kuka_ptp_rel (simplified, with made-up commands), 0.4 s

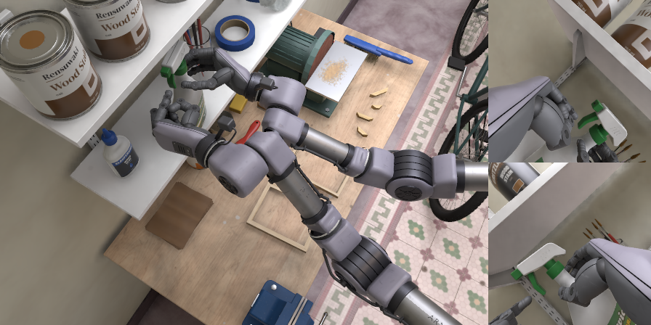R joints 62 -21 48 -19 -13 87, 841 1 618, 66 75 0, 73 -64 23, 26, tips 15 24 124, 22 66 125, 5 65 124, -12 66 122, -32 67 109. L joints 61 -17 67 -10 -45 84, 820 76 640, 69 -71 -14, -72 -69 -2, 0, tips 21 -44 80, 20 -46 124, 5 -44 74, -11 -40 67, -27 -38 59. Torso joints 671. Base. Camera 436 386 1292, 25 -37 -90, -85 -53 -2

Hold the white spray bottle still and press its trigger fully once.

R: GRIP(8.9)
R: SET_thumb({thumb_x 2.5, thumb_y 20.7, thumb_z -11.9})
R: SET_index({index_x -1.1, index_y -12.6, index_z -4.9})
R: SET_middle({middle_x 0.0, middle_y -7.5, middle_z -2.0})
R: SET_ring({ring_x 1.2, ring_y -5.1, ring_z -2.5})
R: SET_little({little_x -0.3, little_y -1.1, little_z -0.6})
